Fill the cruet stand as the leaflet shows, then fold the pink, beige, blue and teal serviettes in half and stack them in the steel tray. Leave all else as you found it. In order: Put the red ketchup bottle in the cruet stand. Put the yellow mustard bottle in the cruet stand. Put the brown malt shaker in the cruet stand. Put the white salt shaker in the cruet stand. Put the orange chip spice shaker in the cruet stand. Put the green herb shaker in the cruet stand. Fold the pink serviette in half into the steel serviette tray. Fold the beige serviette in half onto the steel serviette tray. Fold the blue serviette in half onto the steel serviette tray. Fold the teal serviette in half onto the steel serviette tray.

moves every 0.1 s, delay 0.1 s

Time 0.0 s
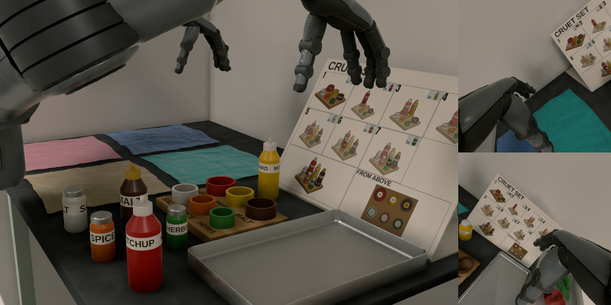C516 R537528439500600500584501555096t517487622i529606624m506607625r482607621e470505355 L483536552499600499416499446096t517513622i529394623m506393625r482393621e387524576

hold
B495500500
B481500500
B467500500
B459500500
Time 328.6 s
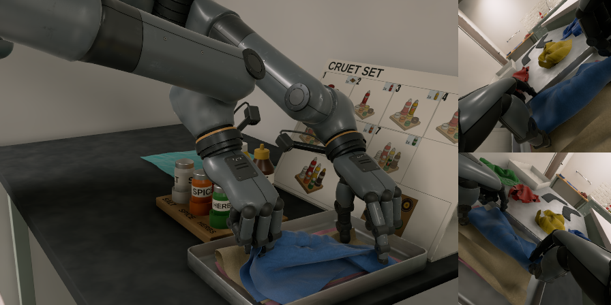C516 R509582418498600509561508421000t516542622i524554623m506545563r486543556e441496371 L552586432507599486455516588052t517500624i528407626m506456575r487459566e476502508

Lt500497500i500503500m500501500r500501501
L499500502t500497499m500500501
L499501503i500500499m500500501
L499501503t500497500i500502500
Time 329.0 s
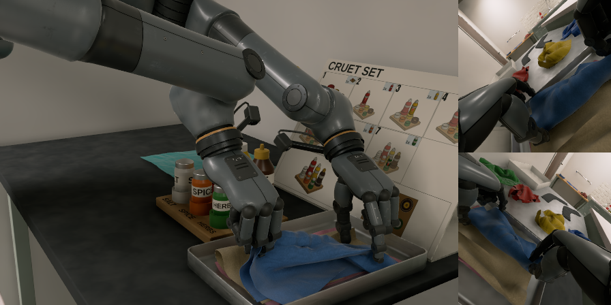C516 R509582418498600509561508421000t516542622i524554623m506545563r486543556e441496371 L551586432507599486455516588046t517495623i528410625m506456575r487460567e476502509

L499501502i500503499e501496501
L498501502t500495500i500504500
L498501502i500504500
L499500503t500499500
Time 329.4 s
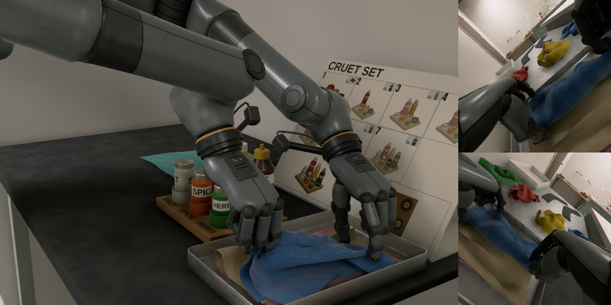C516 R509582418498600509561508421000t516542622i524554623m506545563r486543556e441496371 L551587433507599486455516588039t517491623i527414625m506456575r487460567e476501510

L499501503t500493500i499509500m500500498r500499498
L499500502t500497500i500504500m500500499r500499500
L498500502i500505500m500500501
L498500502t500498500i500505500m500500501r500500501
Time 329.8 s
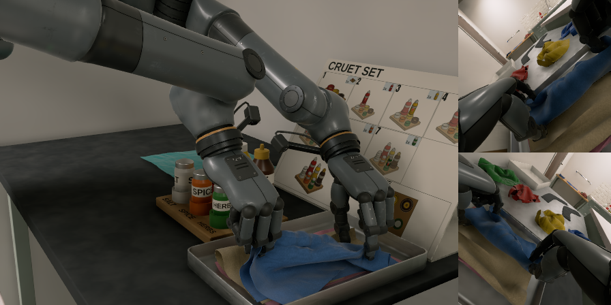C516 R509582418498600509561508421000t516542622i524554623m506545563r486543556e441496371 L550587434507599486455516588032t517487623i527420625m506456574r487459567e476501511

L499500503
L499500503t499497500i499506500
L498501502t500496500
L498501502t500496500i500505500
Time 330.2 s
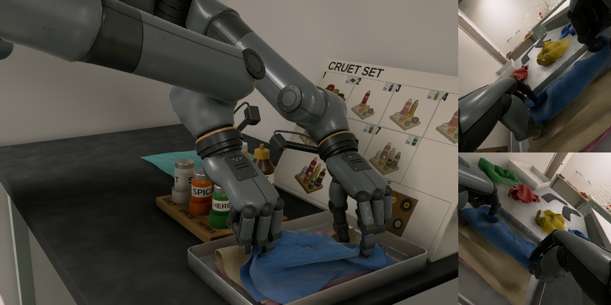C516 R509582418498600509561508421000t516542622i524554623m506545563r486543556e441496371 L549587436507599486455516588025t517484623i526427625m506456575r487459567e476500513

L498500502t500496500
L499500502t500496500i500505500
L499500502t500496500
L499500503t500496500i500505500
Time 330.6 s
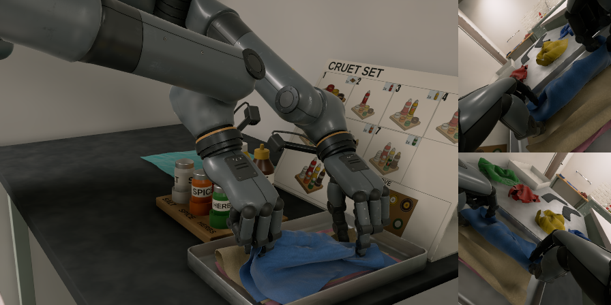C516 R509582418498600509561508421000t516542622i524554623m506545563r486543556e441496371 L549587436507599486455516588019t517480624i525432625m506456575r487459567e476500514

L499500503t500496500
L498500502t500496500i500505500
L498500502t500496500
L499500502t500493500i500505500
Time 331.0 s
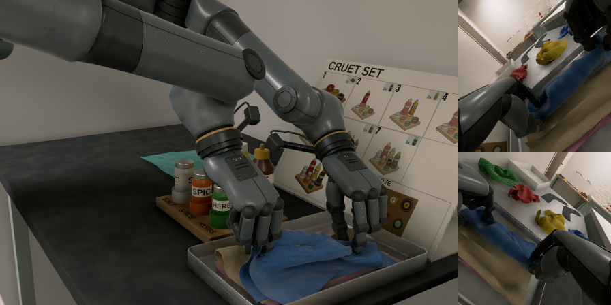C516 R509582418498600509561508421000t516542622i524554623m506545563r486543556e441496371 L548587438507599486455516588012t517475624i525437625m506456575r487459567e476500515

L499501502t500495500
L498501502t500496500i500505500
L498500503t500496500
L499500503t500496500i500505500
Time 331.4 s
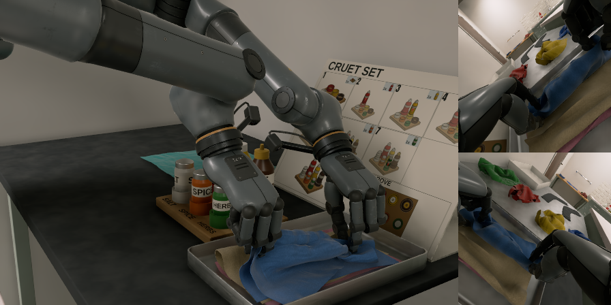C516 R509582418498600509561508421000t516542622i524554623m506545563r486543556e441496371 L548588439507599486455516588003t517469624i524442625m506456575r487459567e476499516

L499500503t499495500i499507500
L498501502t499495500i499507499
Lt500495500i500507498
Lt500495500i499506498
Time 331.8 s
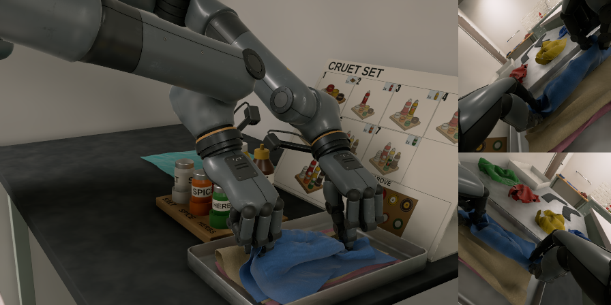C516 R509582418498600509561508421000t516542622i524554623m506545563r486543556e441496371 L547588439507599486455516588000t516464624i524449625m506456575r487459567e476499517

Lt500495500
Lt501493500
Lt501492499
Lt501492497i499506498
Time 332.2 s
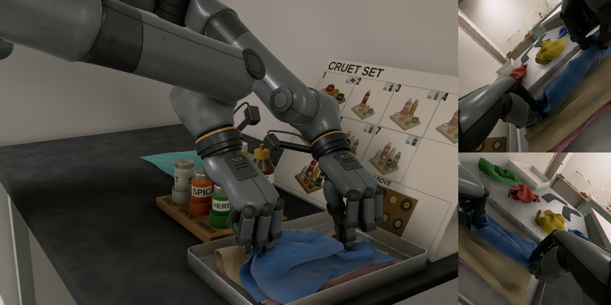C516 R509582418498600509561508421000t516542622i524554623m506545563r486543556e441496371 L547588439507599486455516588000t516462625i524448625m506456575r487459567e476499517

Lt502484494i499515494m500500497r500500497
Lt503477491i498522490
Lt504475490i498523489m500500497r500500497
Lm500500497r500500497
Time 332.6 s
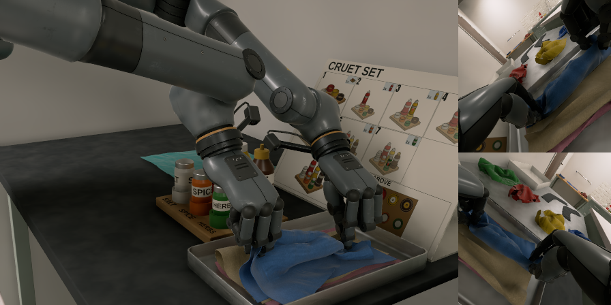C516 R509582418498600509561508421000t516542622i524554623m506545563r486543556e441496371 L547588439507599486455516588000t514460624i524451625m506456572r487459564e476499517

Lm500500497r500500497
Lm500500497r500500497
L500499500m500500497r500500497
L500497501m500500497
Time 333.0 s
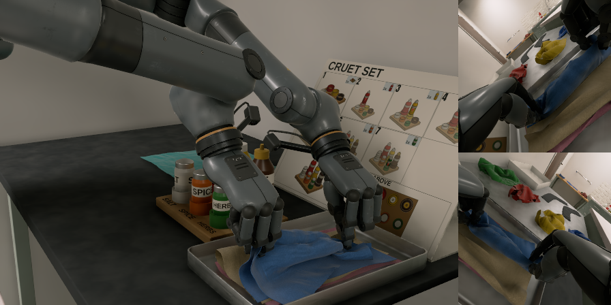C516 R509582418498600509561508421000t516542622i524554623m506545563r486543556e441496371 L547588439507599486455516588000t514460624i524451625m506456568r487459560e476499517

L501495501499500501500m500500497r500499497
L501494500m500500497
L501494500499500501500
L501492500499500501500m500499498r500499499
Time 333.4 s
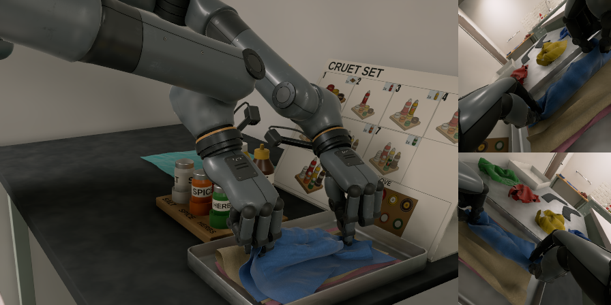C516 R509582418498600509561508421000t516542622i524554623m506545563r486543556e441496371 L548585439506599485455516588000t514460624i524451625m506456565r487458557e476499518

L501492501
L501491500499500501500r500499499
L501492499499500502500
L500492500
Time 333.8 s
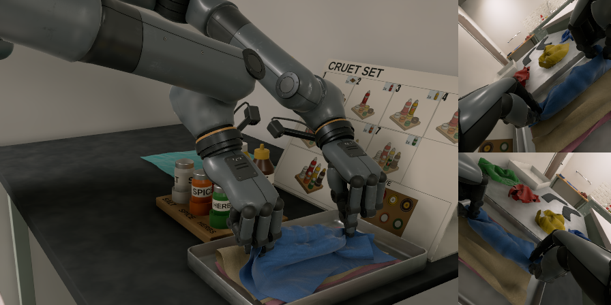C516 R509582418498600509561508421000t516542622i524554623m506545563r486543556e441496371 L548582439504599483455516588000t514460624i524451625m506455563r486457556e476498519

L500492500500500501500
L501492500499500501500
L501493500
L501494501499500502500
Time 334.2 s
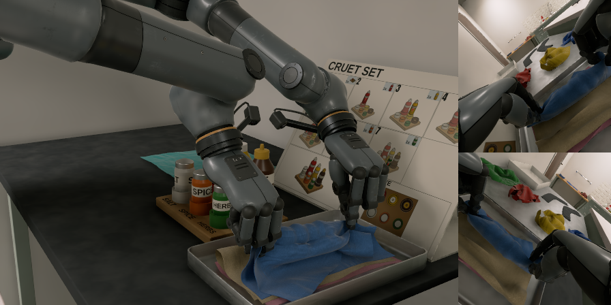C516 R509582418498600509561508421000t516542622i524554623m506545563r486543556e441496371 L548579439503598482455517588000t514460624i524451625m506455563r486457556e476497520

L501495500
hold
hold
L500499500
L500499500
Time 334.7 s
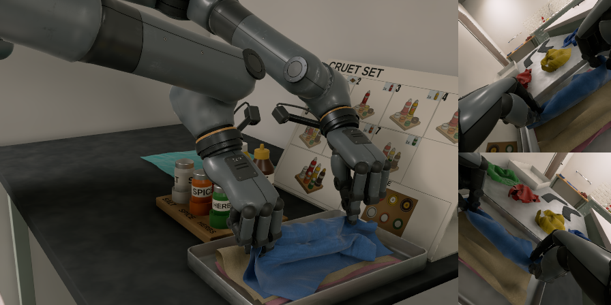C516 R509582418498600509561508421000t516542622i524554623m506545563r486543556e441496371 L549577439501598482455517588000t514460624i524451625m506455563r486457556e476497520

R500499500 L500499500
R501496499499500500500 L500497499
R501492498498500499500 L500494499501499499500
R502488497497499499500 L501490498502499498500e503485500
R502485496496499498500 L501487497502499498500e504482498
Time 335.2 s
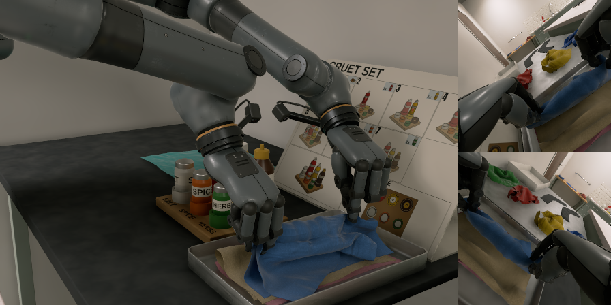C516 R509580418499600507561506421000t516542622i524554623m506545563r486543556e441494371 L549576439502599483454516587000t514460624i524451625m506455563r486457556e476493520

R503483495495499498500 L502485496502498499500
R504482494495499498500 L502484496502498499500
R504481493496500499500 L503483495502499498500
R504481493497500499500 L504483494
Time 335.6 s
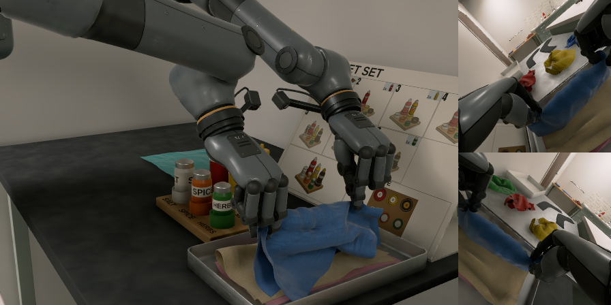C516 R511572415502600500562499422000t516541622i524554623m506545563r486543556e442489370 L550569438505599486452514587000t514460624i524451625m506455563r486457556e478486519

R505481493497500499500e500493497 L505482493501499499500
R505482492497500499500 L505482493
R505482492497500499500 L504482493
R505482493497500499500 L504483493500499499500
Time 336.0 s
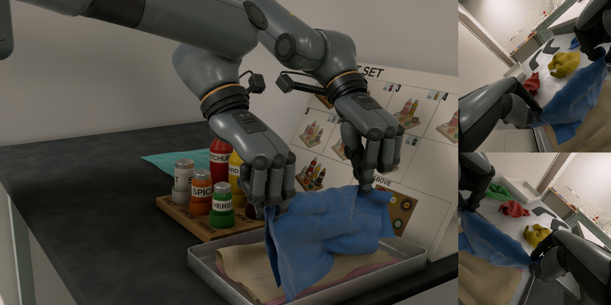C516 R513564411504600496562495422000t516541622i524554623m506545563r486543556e441486369 L552562435506599488452514586000t514460624i524451625m506455563r486457556e478482517

R505483492497500499500 L505483493
R506483491498500499500 L506484492500500499500e502491492
R507485489498500498500 L507485489500500499500e502493489
R507487487497500498500 L508487488
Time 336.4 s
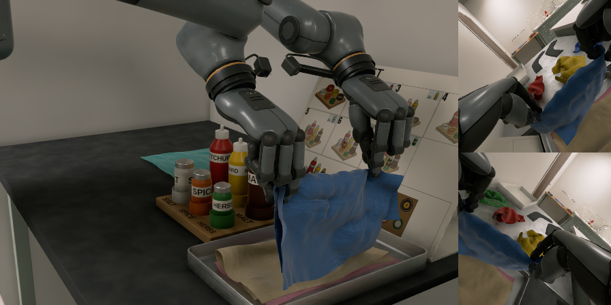C516 R516557408505600492562491422000t516541622i524554623m506545563r486543556e441481367 L554554431508599487451515586000t514460624i524451625m506455563r486457556e479479514

R507488486497500498500 L508489487499499499500
R509487486497500498500 L509487487
R508489487497500498500 L509489488499500499500
R509491486496500498500 L509491486498500499500
